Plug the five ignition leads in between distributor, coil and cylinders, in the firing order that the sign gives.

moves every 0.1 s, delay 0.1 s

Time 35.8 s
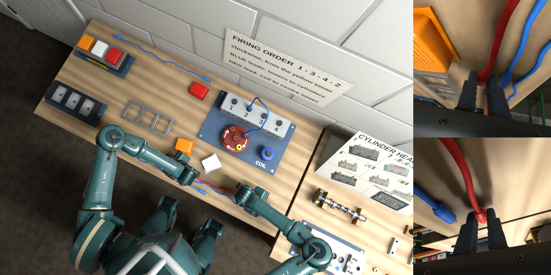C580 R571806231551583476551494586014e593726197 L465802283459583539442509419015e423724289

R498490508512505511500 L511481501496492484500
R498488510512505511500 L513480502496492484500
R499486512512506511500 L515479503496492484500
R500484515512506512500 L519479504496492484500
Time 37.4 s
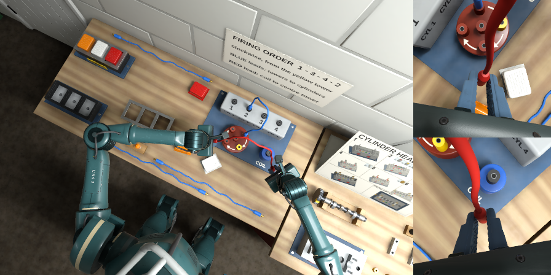C580 R573777273488592537583489554014e600722180 L519776298537592514502515401015e423724289

R501493529512505511500 L536505512497492484500
R501496525512505511500 L532506510497492484500
R501499521512506511500 L527508508497492484500
R500502516511505510500 L521510506497493485500
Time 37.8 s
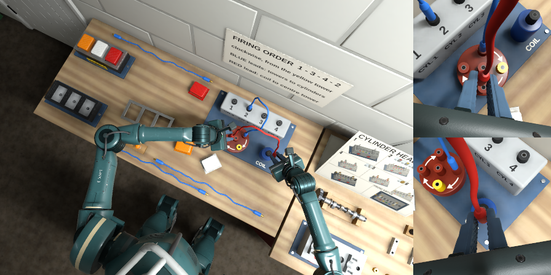C580 R574775285477581554589495546014e600726181 L534778303556581515516507402015e427732289

R500504510508504507500 L513509504497494488500
R500504506506503505500 L507507503498496491500
hold
L500502500500499499500
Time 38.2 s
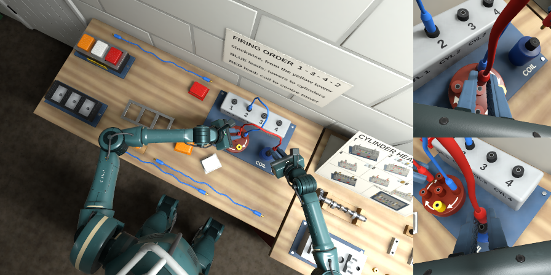C580 R574776289473572564591499541014e600729180 L539781305568572517524501403015e426737288

R500500499500500500500
R500501500
hold
R498502498 L500501499
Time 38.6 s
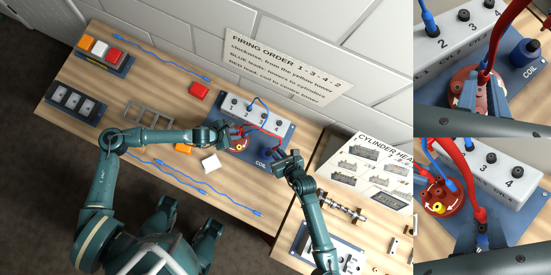C580 R574776289473572564591499540014e600729180 L539781305568572518525501403015e426738288

R496504495501500501500 L498504497
R496507494502500501500 L497507495500500499500
R496509495 L497508496
R497510496501500500500 L498509497
